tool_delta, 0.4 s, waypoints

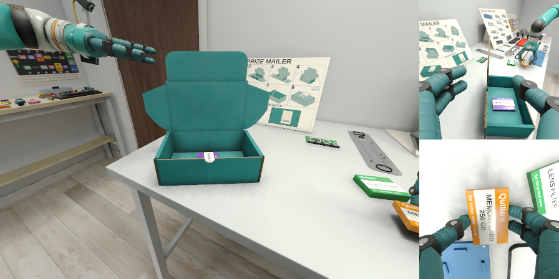R 353 214 150, -1 100 1, 48 0 88, 49, tips 0 -33 145, 12 33 147, -12 33 146. L -150 -13 399, 98 21 5, 6 -1 -100, 62, tips 0 40 146, 12 -39 146, -12 -39 146. Base. Head -3 27. Camera 251, 0 45 89, 100 0 0

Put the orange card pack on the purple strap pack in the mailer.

R545512440500500465484t500512498i500490498m500490499 L499500500500500500501i500500500m500500500 B500500500
